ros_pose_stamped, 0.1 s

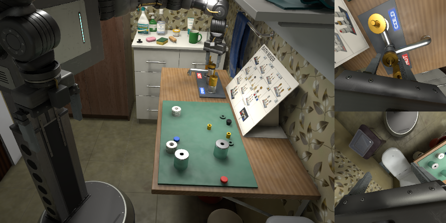R 351 -260 1210, 0 0 -100, 0 100 0, 110. L 429 700 1010, 0 0 -100, -99 15 0, 51. Base. Camera 740 -531 1561, -34 74 -58, 90 44 4
right_pose: {position: {x: 0.3505, y: -0.2595, z: 1.2102}, orientation: {x: 0.000, y: -1.000, z: 0.000, w: 0.000}}
right_gripper: {position: 0.1100}
left_pose: {position: {x: 0.4285, y: 0.7001, z: 1.0100}, orientation: {x: 0.654, y: -0.757, z: 0.000, w: 0.001}}
left_gripper: {position: 0.0513}
base: {forward: 0.0000, left: 0.0000, turn_left: 0.000}

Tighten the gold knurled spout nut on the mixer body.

right_pose: {position: {x: 0.3504, y: -0.2598, z: 1.2101}, orientation: {x: 0.000, y: -1.000, z: 0.000, w: 0.000}}
left_pose: {position: {x: 0.4287, y: 0.7002, z: 1.0098}, orientation: {x: 0.653, y: -0.757, z: 0.000, w: 0.000}}
left_gripper: {position: 0.0323}
